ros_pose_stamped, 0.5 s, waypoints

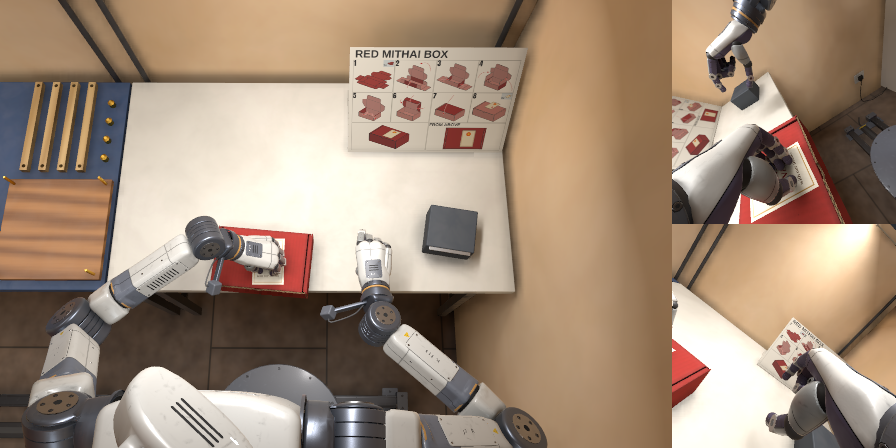R 456 -248 963, 50 3 -87, 86 7 50, 34, tips 15 13 124, 15 80 125, 7 44 74, -10 40 66, -22 39 60. L 415 -19 886, -6 -1 -100, -4 100 0, 14, tips 15 -31 124, 21 -61 125, 5 -60 124, -12 -62 122, -28 -63 109. Base. Camera 134 -192 2188, 29 1 -96, 2 -100 0
right_pose: {position: {x: 0.4559, y: -0.2476, z: 0.9628}, orientation: {x: 0.656, y: 0.709, z: 0.188, w: 0.178}}
right_gripper: {position: 0.0340}
right_thumb: {thumb_x: 0.0151, thumb_y: 0.0129, thumb_z: 0.1244}
right_index: {index_x: 0.0147, index_y: 0.0801, index_z: 0.1254}
right_middle: {middle_x: 0.0066, middle_y: 0.0437, middle_z: 0.0738}
right_ring: {ring_x: -0.0096, ring_y: 0.0398, ring_z: 0.0658}
right_little: {little_x: -0.0217, little_y: 0.0391, little_z: 0.0597}
left_pose: {position: {x: 0.4154, y: -0.0192, z: 0.8856}, orientation: {x: 0.019, y: -0.999, z: 0.003, w: 0.032}}
left_gripper: {position: 0.0140}
left_thumb: {thumb_x: 0.0154, thumb_y: -0.0312, thumb_z: 0.1243}
left_index: {index_x: 0.0213, index_y: -0.0605, index_z: 0.1254}
left_middle: {middle_x: 0.0046, middle_y: -0.0598, middle_z: 0.1243}
left_ring: {ring_x: -0.0122, ring_y: -0.0617, ring_z: 0.1218}
left_little: {little_x: -0.0280, little_y: -0.0630, little_z: 0.1090}
base: {forward: 0.0000, left: 0.0000, turn_left: 0.000}

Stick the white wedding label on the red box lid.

right_pose: {position: {x: 0.4570, y: -0.2477, z: 0.9623}, orientation: {x: 0.656, y: 0.709, z: 0.187, w: 0.178}}
right_gripper: {position: 0.0338}
right_thumb: {thumb_x: 0.0144, thumb_y: 0.0132, thumb_z: 0.1244}
right_index: {index_x: 0.0152, index_y: 0.0805, index_z: 0.1254}
right_middle: {middle_x: 0.0066, middle_y: 0.0437, middle_z: 0.0737}
right_ring: {ring_x: -0.0097, ring_y: 0.0398, ring_z: 0.0657}
right_little: {little_x: -0.0216, little_y: 0.0391, little_z: 0.0597}
left_pose: {position: {x: 0.4406, y: -0.0176, z: 0.8804}, orientation: {x: 0.021, y: -0.999, z: 0.000, w: 0.034}}
left_gripper: {position: 0.0181}
left_thumb: {thumb_x: 0.0138, thumb_y: -0.0312, thumb_z: 0.1244}
left_index: {index_x: 0.0214, index_y: -0.0608, index_z: 0.1255}
left_middle: {middle_x: 0.0033, middle_y: -0.0678, middle_z: 0.1286}
left_ring: {ring_x: -0.0122, ring_y: -0.0621, ring_z: 0.1218}
left_little: {little_x: -0.0279, little_y: -0.0630, little_z: 0.1090}
base: {forward: 0.0000, left: 0.0001, turn_left: 0.000}
